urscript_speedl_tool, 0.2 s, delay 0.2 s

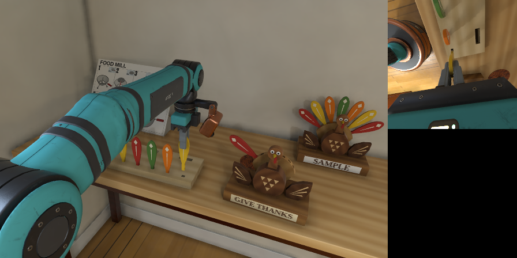R -12 449 728, 0 100 0, 32 0 95, 7. Camera 606, 2 48 88, 100 -4 0

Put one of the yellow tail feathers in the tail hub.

speedl(in_tool([-0.018, 0.017, -0.124, 0.01, -0.13, 0.00]), a=5)
rq_move(255)
